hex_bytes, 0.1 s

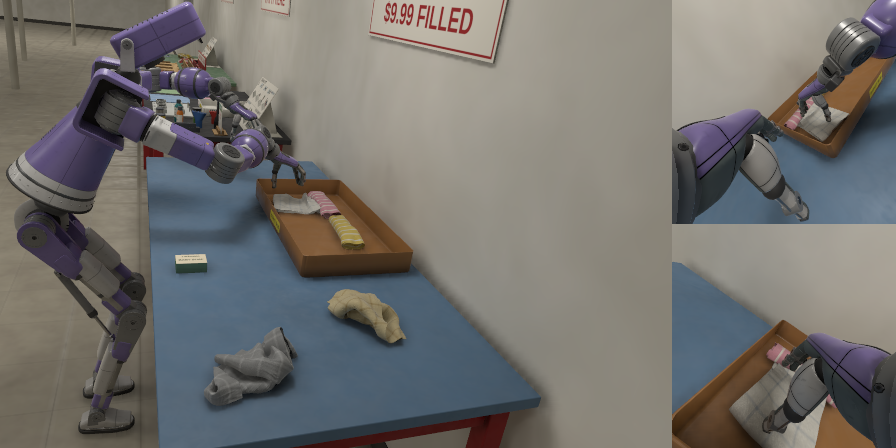R -107 612 1873, 10 99 13, 90 -14 42, 80, tips 15 -2 125, 21 94 128, 4 94 125, -12 95 122. L -283 501 2013, 12 98 -12, -98 14 16, 96, tips 15 12 123, 21 -106 124, 4 -107 126, -13 -107 121. Base. Camera 694, 5 37 93, 99 -12 0

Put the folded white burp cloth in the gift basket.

82D82481C7AB7E081841B8008008007FE7E87FC8007EC8007FF7EA800800800800800800800000800800800800800800800800800800800800800800800
